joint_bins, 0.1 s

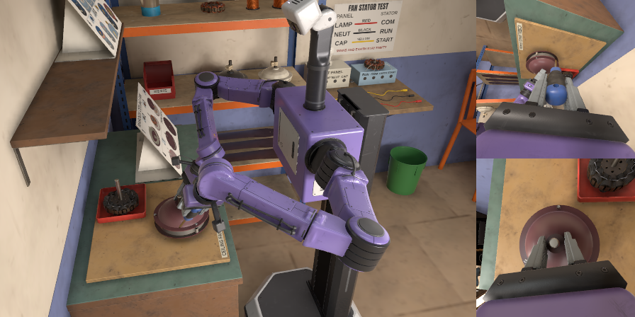R joints 96 29 73 118 28 84 65, 490 -22 110, 55 10 -83, 17 -99 0, 35. L joints 110 81 86 119 92 84 108, 465 238 287, 25 -53 -81, 97 14 21, 33. Torso joints 736. Base. Camera 510 1072 988, -17 -82 -55, -98 21 -1

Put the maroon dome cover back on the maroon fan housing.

128 128 128 128 128 128 128 1 128 128 128 128 128 128 128 0 128 128 128 128
